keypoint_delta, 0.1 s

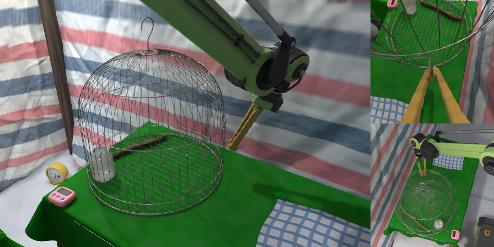R 129 485 753, -41 91 5, 15 1 99, 0. Camera 597, 0 49 87, 100 0 0

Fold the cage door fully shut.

R500500500497500475504501523
